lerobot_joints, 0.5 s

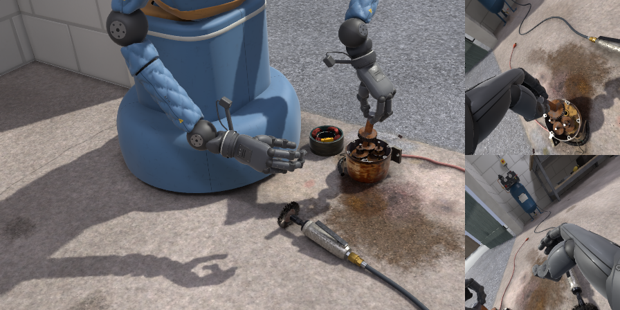R joints 7 17 -15 63 -1 38 90, 473 -223 252, 53 80 -29, 83 -56 0, 35, tips 17 21 123, 26 72 124, 6 72 124, -13 40 67. L joints 69 18 -104 79 10 -56 86, 520 65 213, -16 9 -98, -96 20 18, 9, tips 17 -34 123, 25 -60 124, 6 -60 124, -13 -42 57. Torso joints 6. Camera 1089 -1132 971, -56 63 -55, 79 61 -10
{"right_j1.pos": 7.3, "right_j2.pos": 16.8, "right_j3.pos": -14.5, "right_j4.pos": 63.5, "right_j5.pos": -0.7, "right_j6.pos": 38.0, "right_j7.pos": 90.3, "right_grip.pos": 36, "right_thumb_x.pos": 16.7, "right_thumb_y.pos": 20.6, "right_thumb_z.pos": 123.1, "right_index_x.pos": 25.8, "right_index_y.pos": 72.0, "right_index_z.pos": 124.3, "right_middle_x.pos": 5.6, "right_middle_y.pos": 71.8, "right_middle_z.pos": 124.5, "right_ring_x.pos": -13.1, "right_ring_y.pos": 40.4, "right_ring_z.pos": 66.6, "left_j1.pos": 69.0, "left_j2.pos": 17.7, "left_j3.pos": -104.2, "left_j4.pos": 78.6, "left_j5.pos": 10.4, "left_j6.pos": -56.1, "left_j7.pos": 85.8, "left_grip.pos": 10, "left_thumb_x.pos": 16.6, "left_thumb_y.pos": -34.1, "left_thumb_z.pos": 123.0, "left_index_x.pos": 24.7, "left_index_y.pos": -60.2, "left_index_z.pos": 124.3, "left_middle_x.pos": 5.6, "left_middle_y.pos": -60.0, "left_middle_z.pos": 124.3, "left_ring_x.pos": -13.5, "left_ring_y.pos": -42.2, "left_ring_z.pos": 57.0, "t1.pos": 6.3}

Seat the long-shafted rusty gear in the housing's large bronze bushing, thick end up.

{"right_j1.pos": 7.3, "right_j2.pos": 16.8, "right_j3.pos": -14.5, "right_j4.pos": 63.2, "right_j5.pos": -0.7, "right_j6.pos": 38.3, "right_j7.pos": 90.3, "right_grip.pos": 37, "right_thumb_x.pos": 16.9, "right_thumb_y.pos": 20.7, "right_thumb_z.pos": 123.1, "right_index_x.pos": 26.2, "right_index_y.pos": 71.9, "right_index_z.pos": 124.3, "right_middle_x.pos": 5.6, "right_middle_y.pos": 71.6, "right_middle_z.pos": 124.5, "right_ring_x.pos": -13.3, "right_ring_y.pos": 40.0, "right_ring_z.pos": 66.1, "left_j1.pos": 69.4, "left_j2.pos": 18.4, "left_j3.pos": -105.1, "left_j4.pos": 78.5, "left_j5.pos": 10.2, "left_j6.pos": -53.8, "left_j7.pos": 83.6, "left_grip.pos": 0, "left_thumb_x.pos": 22.6, "left_thumb_y.pos": -70.6, "left_thumb_z.pos": 103.5, "left_index_x.pos": 22.7, "left_index_y.pos": -39.2, "left_index_z.pos": 115.2, "left_middle_x.pos": 5.6, "left_middle_y.pos": -40.0, "left_middle_z.pos": 113.3, "left_ring_x.pos": -13.5, "left_ring_y.pos": -43.2, "left_ring_z.pos": 56.0, "t1.pos": 6.4}
